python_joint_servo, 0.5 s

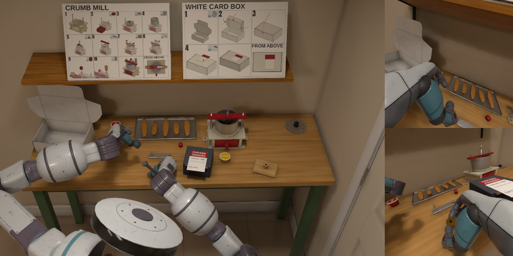R joints 83 10 -57 111 9 -86 101, 746 217 844, 26 61 -75, 93 -36 3, 10, tips 25 35 133, 27 78 135, 9 54 84. L joints 115 73 -74 126 40 -73 129, 774 326 974, 58 -41 -70, -58 -82 1, 26, tips 24 -26 134, 25 -91 136, 9 -54 92. Torso joints 283. Base. Camera -400 -335 2303, 69 23 -69, 32 -95 1
right.servo_j([1.454, 0.173, -0.996, 1.934, 0.155, -1.503, 1.766])
right.gripper.move(0.010)
right.move_thumb(0.025, 0.035, 0.133)
right.move_index(0.027, 0.078, 0.135)
right.move_middle(0.009, 0.054, 0.084)
left.servo_j([2.011, 1.269, -1.294, 2.195, 0.695, -1.271, 2.247])
left.gripper.move(0.026)
left.move_thumb(0.024, -0.026, 0.134)
left.move_index(0.025, -0.091, 0.136)
left.move_middle(0.009, -0.054, 0.092)
torso.move(0.283)
base.move(0.000, 0.000, 0.000)

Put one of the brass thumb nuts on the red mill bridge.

right.servo_j([1.548, 0.193, -0.903, 1.924, 0.277, -1.542, 1.701])
right.gripper.move(0.000)
right.move_thumb(0.025, 0.038, 0.132)
right.move_index(0.027, 0.074, 0.134)
right.move_middle(0.009, 0.055, 0.080)
left.servo_j([2.012, 1.268, -1.293, 2.196, 0.695, -1.272, 2.246])
left.move_index(0.024, -0.091, 0.136)
